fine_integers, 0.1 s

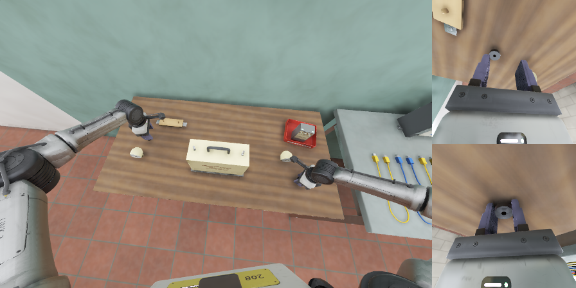R 298 -436 15, 0 0 -100, 68 -74 0, 30. L 604 291 99, 0 0 -100, -100 -3 0, 50. Base. Head -7 66. Camera 219 -7 737, 41 -5 -91, -11 -99 0
29803,-43616,1519,-29251,-11387,27,2951,60417,29079,9933,22520,-21886,-36,5014,0,0,0,-1152,11506

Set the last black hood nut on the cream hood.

29816,-43628,1534,-29253,-11387,21,0,62077,32111,6733,22587,-21784,-18,5014,-5,-5,-3,-1154,11505
